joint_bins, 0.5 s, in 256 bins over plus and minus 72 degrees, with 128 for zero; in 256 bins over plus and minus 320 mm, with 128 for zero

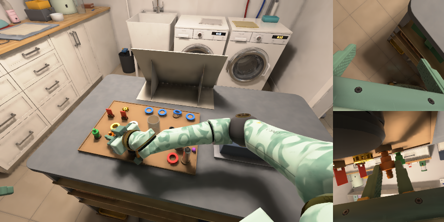R joints 62 26 -84 99 9 -50 -97, 577 13 49, 76 49 -43, -54 84 0, 24. L joints 28 67 -26 122 80 -92 68, 475 364 80, 42 0 -91, 0 -100 0, 110. Torso joints 285. Base. Head -25 44. Camera 162 -34 524, 65 -30 -70, -42 -91 0

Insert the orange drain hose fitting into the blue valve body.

140 137 131 147 159 109 128 37 128 128 128 128 128 128 128 255 128 128 128 128 128 128
